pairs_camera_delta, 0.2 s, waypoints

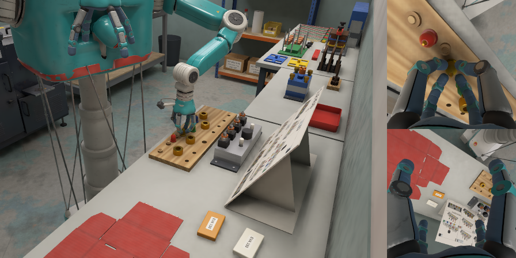R -192 -181 676, -6 86 50, 68 -33 65, 126, tips 0 -73 123, 72 0 123, 0 72 123, -72 0 123. L -38 -1 1177, -6 87 50, -90 -27 36, 19, tips 0 16 123, 17 0 123, 0 -16 124, -17 0 123. Base. Camera 1434, 6 -86 -50

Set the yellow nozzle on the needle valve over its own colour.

R: position x=+0 y=+0 z=+0 | L: position x=-1 y=+6 z=+4 rotation rx=-0.1 ry=+0.0 rz=+0.0 grip=-9 thumb thumb_x=+0 thumb_y=-5 thumb_z=+0 index index_x=-6 index_y=+0 index_z=+0 middle middle_x=+0 middle_y=+6 middle_z=+0 ring ring_x=+5 ring_y=+0 ring_z=+0 | base forward=+0 left=+0 turn_left=+0.0
